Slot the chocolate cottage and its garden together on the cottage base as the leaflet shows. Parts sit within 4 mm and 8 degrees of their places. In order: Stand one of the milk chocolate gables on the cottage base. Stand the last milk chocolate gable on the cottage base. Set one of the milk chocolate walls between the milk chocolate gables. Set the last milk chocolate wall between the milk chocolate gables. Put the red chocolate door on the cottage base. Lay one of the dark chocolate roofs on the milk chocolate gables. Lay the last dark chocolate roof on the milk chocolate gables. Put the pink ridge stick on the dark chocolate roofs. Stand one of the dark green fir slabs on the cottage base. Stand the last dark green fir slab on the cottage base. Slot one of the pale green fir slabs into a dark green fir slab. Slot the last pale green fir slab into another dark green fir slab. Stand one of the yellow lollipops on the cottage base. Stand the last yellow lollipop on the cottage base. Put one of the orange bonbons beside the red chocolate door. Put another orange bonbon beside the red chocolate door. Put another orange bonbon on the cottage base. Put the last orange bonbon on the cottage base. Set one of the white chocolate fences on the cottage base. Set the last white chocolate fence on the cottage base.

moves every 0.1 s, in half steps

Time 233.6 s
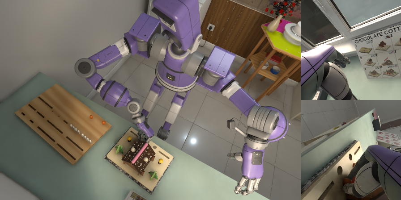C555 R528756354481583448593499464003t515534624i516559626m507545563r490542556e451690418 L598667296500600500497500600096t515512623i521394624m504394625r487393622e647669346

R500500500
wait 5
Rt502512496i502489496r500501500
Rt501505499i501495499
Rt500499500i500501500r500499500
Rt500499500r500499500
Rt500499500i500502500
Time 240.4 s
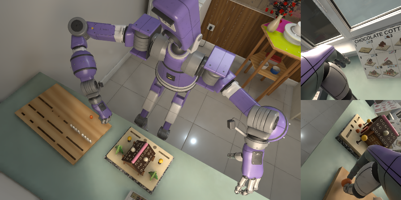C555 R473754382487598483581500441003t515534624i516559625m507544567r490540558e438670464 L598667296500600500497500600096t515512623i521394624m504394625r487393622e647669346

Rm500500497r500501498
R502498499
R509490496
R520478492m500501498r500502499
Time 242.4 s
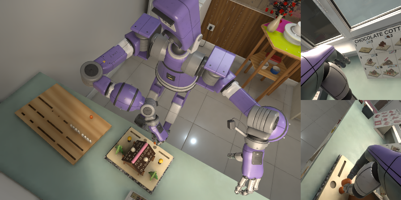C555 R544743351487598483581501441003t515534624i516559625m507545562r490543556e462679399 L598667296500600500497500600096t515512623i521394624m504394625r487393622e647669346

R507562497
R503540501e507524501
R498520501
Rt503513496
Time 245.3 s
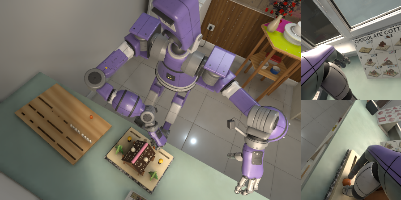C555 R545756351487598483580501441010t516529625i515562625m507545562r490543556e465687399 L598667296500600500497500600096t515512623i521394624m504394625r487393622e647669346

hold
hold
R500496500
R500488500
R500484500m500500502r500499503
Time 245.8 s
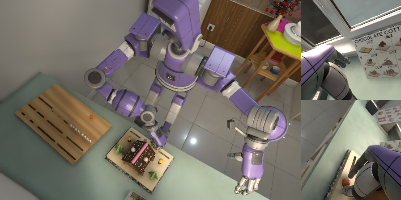C555 R545755351487598483580501441011t516529625i515564625m507545562r490543556e464687399 L598667296500600500497500600096t515512623i521394624m504394625r487393622e647669346

R500486500m500499507r500497506
R500490500m500500506r500497507
Rm500498505r500499506
Rm500498504r500500504
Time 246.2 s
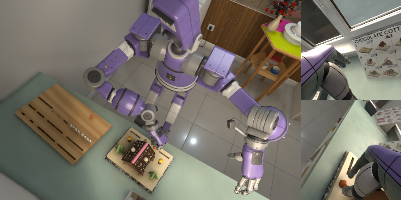C555 R545752351487598483580501441010t516529625i515565625m507544569r490540563e464685399 L598667296500600500497500600096t515512623i521394624m504394625r487393622e647669346

Rm499500505
Rt499500500
R500490500m500501502r500500501
R498476501
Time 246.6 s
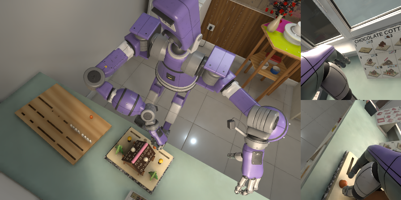C555 R545752351487598483580501441010t515529625i515565625m506543574r490540565e464685399 L598667296500600500497500600096t515512623i521394624m504394625r487393622e647669346

R494456502
R489436505
R471428514500498500500
R447430524500494500500e452432541
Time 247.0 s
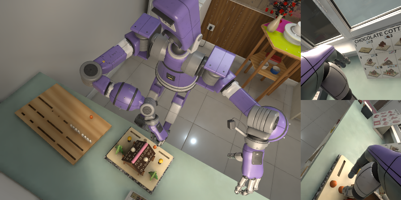C555 R542739352487598483581501441010t515529625i515565625m507543574r490540566e460676401 L598667296500600500497500600096t515512623i521394624m504394625r487393622e647669346

R427452532500492500500e442442563
R412478538500492500500e440458581
R405502543502492499500e443476593
R409514542502492499500
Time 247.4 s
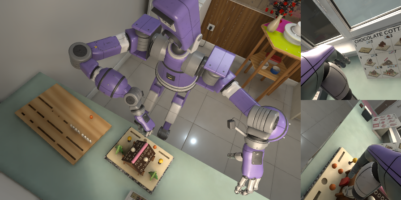C555 R524733360488597481584500446010t515529625i515565625m507543574r490540566e447667418 L598667296500600500497500600096t515512623i521394624m504394625r487393622e647669346

R409522542502492499500
R407524542502492499500
R407524542502494499500
R407524542501492502500
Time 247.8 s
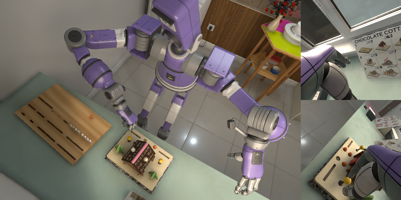C555 R504738369490598481587500451010t515529625i515565625m507543574r490540566e439666439 L598667296500600500497500600096t515512623i521394624m504394625r487393622e647669346

R408524540501492502500
R408524540500492500500
R409524542502492499500e499504572
R409522542503490501500
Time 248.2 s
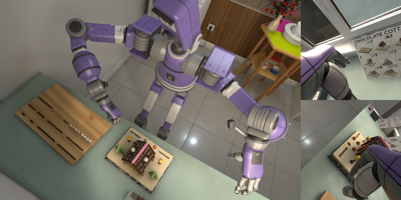C555 R484743378491598481590500456010t515529625i515565625m507543574r490540566e438667457 L598667296500600500497500600096t515512623i521394624m504394625r487393622e647669346

R408524540501490502500
R408524540500492500500
R414522538500492500500
R425520533
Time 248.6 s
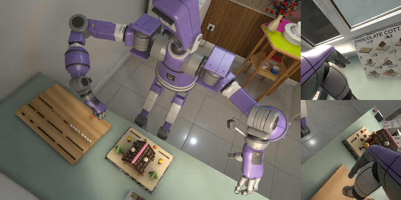C555 R464748386492598480592499461010t515529625i515565625m507543574r490540566e439669468 L598667296500600500497500600096t515512623i521394624m504394625r487393622e647669346

R443514525501496502500
R466508516501496502500
R482506508
R493504503
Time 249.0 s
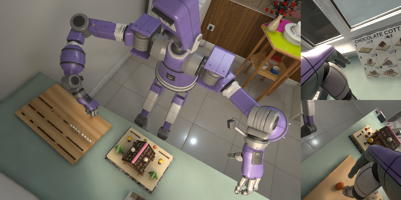C555 R455750390492598480593500464010t515529625i515565625m507543574r490540566e439670471 L598667296500600500497500600096t515512623i521394624m504394625r487393622e647669346

R498500501
hold
hold
R500508500
R499520498502500499500
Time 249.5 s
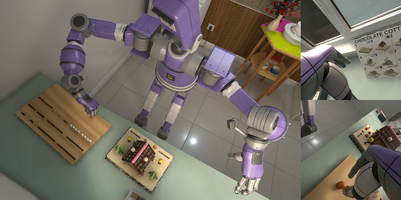C555 R455751390492598480593500464010t515529625i515565625m507543574r490540566e439670471 L598667296500600500497500600096t515512623i521394624m504394625r487393622e647669346

R499526498
R500524500
R500518500
hold
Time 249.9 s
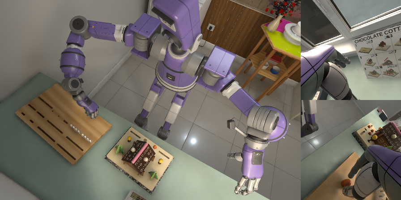C555 R455756390492598481593500464010t515529625i515565625m507543574r490540566e439672468 L598667296500600500497500600096t515512623i521394624m504394625r487393622e647669346

hold
Rt500502500i499499500
Rt500506500i500495500
Rt500506500
Rt500506500i501494500
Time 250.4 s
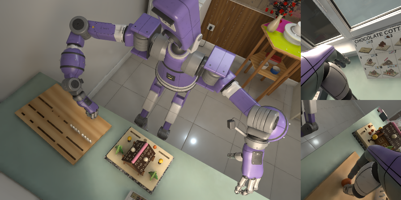C555 R455756390492598481593500464005t515533625i515561626m507543574r490540566e439672468 L598667296500600500497500600096t515512623i521394624m504394625r487393622e647669346

Rt500502499i500498499
Rt501507498i501493498m500500499r500500499
Rt501512496i502489496m500500497r500500497
Rt501514496i502487496
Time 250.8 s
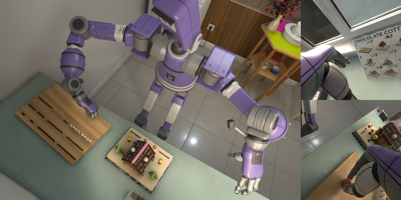C555 R455756390492598481593500464003t515534625i516560625m507544573r490540565e439672468 L598667296500600500497500600096t515512623i521394624m504394625r487393622e647669346

Rm500500497r500500497
R500496500i502487496m500500497r500500497
R500492500m500500497
R500490500m500500497r500500497
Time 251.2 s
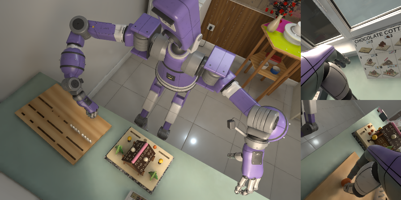C555 R455755390492598481593500464002t515535625i516560626m507544569r490540561e439672469 L598667296500600500497500600096t515512623i521394624m504394625r487393622e647669346

R500490500
R498492501m500500497r500501497
hold
R500500500m500500497r500501498
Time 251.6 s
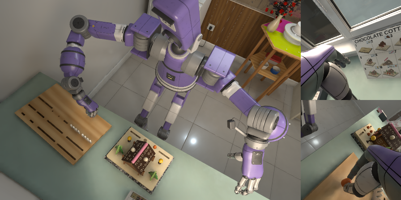C555 R455754390492598481593500464002t515535625i516560626m507544565r490541558e439671469 L598667296500600500497500600096t515512623i521394624m504394625r487393622e647669346

hold
hold
R506494498t502513496m500501499r500501499e498492496
R515486494
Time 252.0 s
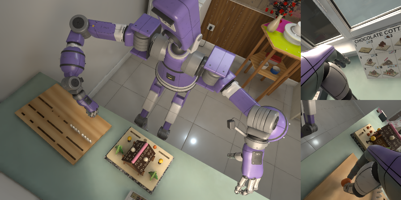C555 R456753390492598481593500464002t515535625i516560626m507545563r490542556e439671469 L598667296500600500497500600096t515512623i521394624m504394625r487393622e647669346

R535480486
R557480476
R574482470
R587484464
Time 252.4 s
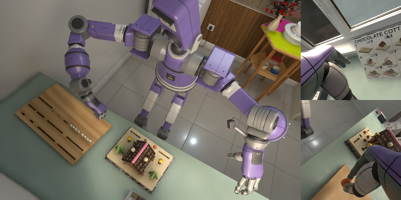C555 R469749385492598481593500464003t515535625i516560626m507545563r490543556e438670466 L598667296500600500497500600096t515512623i521394624m504394625r487393622e647669346

R591488463e494492448
R594490461e495486435
R592490462e498486427
R593490464e502488421
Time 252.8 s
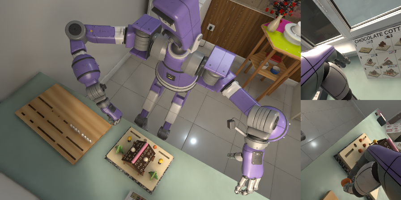C555 R490747376492598481593501464003t515535625i516560626m507545563r490543556e438667452 L598667296500600500497500600096t515512623i521394624m504394625r487393622e647668346

R592490462e508490414
R592490462e514492412
R592492462e522496407
R593494464
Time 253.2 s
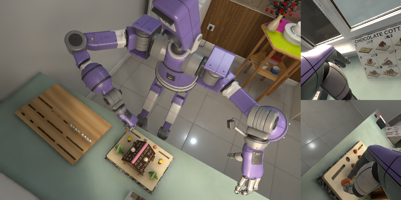C555 R510745368492598481593501464003t515535625i516560626m507545563r490543556e441665432 L598667296500600500497500600096t515512623i521394624m504394625r487393622e647669346

R593498464
R592504462
R580518467497500499500
R561534475
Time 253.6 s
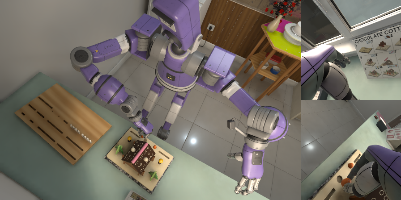C555 R529747361493598481593500464003t515535625i516560626m507545563r490543556e449672414 L598667296500600500497500600096t515512623i521394624m504394625r487393622e647669346

R535536486
R515532494
R502520499
R500508500
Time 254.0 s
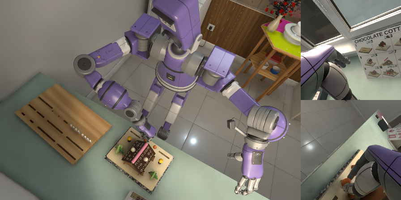C555 R532753360493598480593500464003t515535625i516560626m507545563r490543556e452678410 L598667296500600500497500600096t515512623i521394624m504394625r487393622e647669346

hold
R500500500
hold
R498502501
R497506499
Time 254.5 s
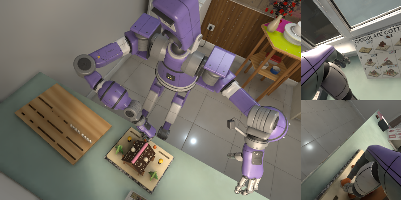C555 R532753360493598480593500464003t515535625i516560626m507545563r490543556e452678411 L598667296500600500497500600096t515512623i521394624m504394625r487393622e647669346

R497508499
R500508500
R500508500
R500508500
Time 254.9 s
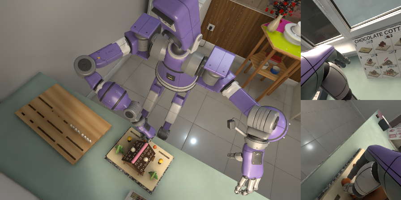C555 R532755359493598480593500464003t515535625i516560626m507545563r490543556e452680411 L598667296500600500497500600096t515512623i521394624m504394625r487393622e647669346

R500508500
R500508500
hold
R500500500
hold
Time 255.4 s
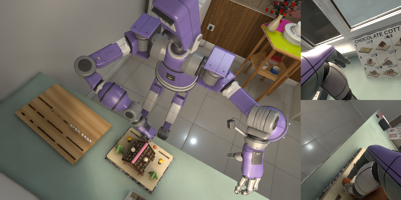C555 R532756359493598480593500464003t515534625i516559626m507545563r490543556e453680411 L598667296500600500497500600096t515512623i521394624m504394625r487393622e647669346

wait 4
Rt501507498i501494498
Rt500501500i500500501
Rt500499500i500501500
Rt500498500i500501500
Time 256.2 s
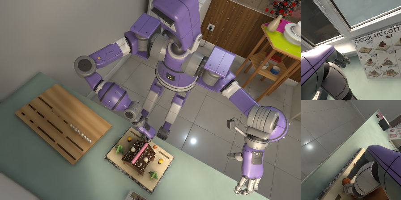C555 R532756360493598480593500464005t515533625i516561626m507545563r490543556e453680411 L598667296500600500497500600096t515512623i521394624m504394625r487393622e647669346

Ri500502499
Rt500498500i499503500
Rt500496500i499505500
Ri500502500
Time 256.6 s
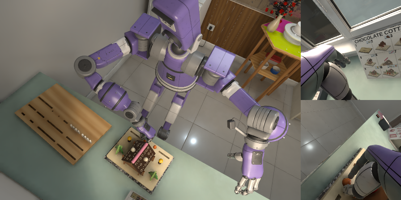C555 R532756359493598480593500464009t515531625i515564626m507545563r490543556e453680411 L598667296500600500497500600096t515512623i521394624m504394625r487393622e647669346

Rt501496500
hold
R500496500
R500490500
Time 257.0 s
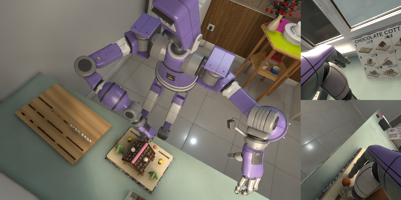C555 R532755360493598480593500464013t516527625i515565626m507545563r490543556e453680411 L598667296500600500497500600096t515512623i521394624m504394625r487393622e647669346

R500486500t500501500m500500502r500499503
R500486500t500502500m500500504r500498506
R500490500m500497506r500498507
R500494500m499499507r500499506
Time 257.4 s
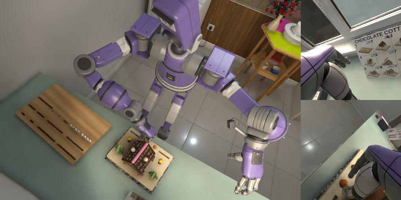C555 R532753360493598480593500464011t516528625i515565626m507544567r490540561e452678411 L598667296500600500497500600096t515512623i521394624m504394625r487393622e647669346

Rt499501500m499501504r500500504
Rm500501504
Rm500500502
R500492500t500503499i500498499m500500503r500500501
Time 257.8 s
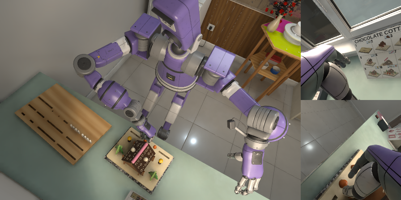C555 R532753360493598480593500464010t515529625i515565626m506544573r490540565e452678411 L598667296500600500497500600096t515512623i521394624m504394625r487393622e647669346

R500478500500502500500t500507498i500494498m500500501r500500499
R493456499502506499500t500503500i500498500m500500501r500500501
R484434498502510499500t500501500
R473426498504518498500t501505499i501496499m500500499r500500499
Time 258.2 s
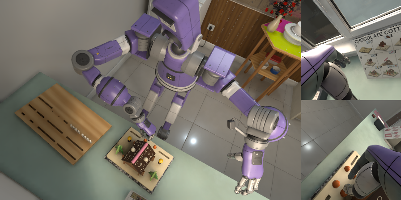C555 R531745359493598481592499461004t515534624i516562625m506544574r490540566e450673413 L598667296500600500497500600096t515512623i521394624m504394625r487393622e647669346

R459438500507528497500t500499500i500499500m500500501r500499500
R450458499507534497500t500501500i500498500m499500500r500499500
R447476498507536495500t500505499i500495499m500500498r500500498e481484538
R449490497508538494500t500498501i500501501m500500501r500501500
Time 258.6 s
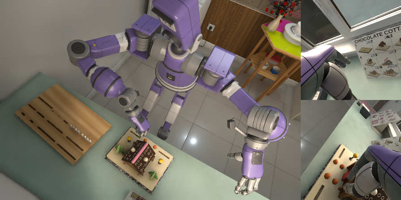C555 R520733359492599488580499440000t515536623i516558625m506544573r490540565e445667421 L598667296500600500497500600096t515512623i521394624m504394625r487393622e647669346

R446498496508538494500m500500501
R447506498506536493500
R445510497504536494500r500500501
R445512499504536494500
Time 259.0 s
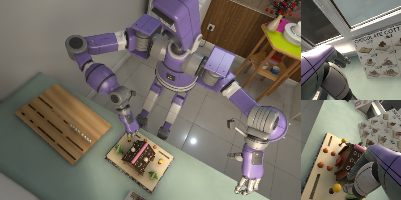C555 R508734359494600495560500420004t515533625i516561626m506543574r490541566e442669429 L598667296500600500497500600096t515512623i521394624m504394625r487393622e647669346

R447512498504538494500
R447514498503538492500
R445516499503536492500
R445514499503536492500
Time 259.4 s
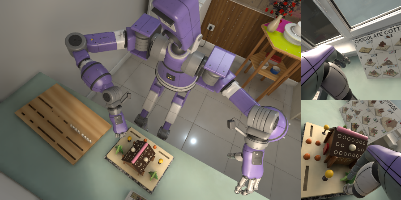C555 R497737359500600499535499406004t515533625i516561626m506543574r490540566e440672437 L598667296500600500497500600096t515512623i521394624m504394625r487393622e647669346

R445514499503536492500e494504528
R445516499503538492500
R445516499501538493500
R446514501499536492500
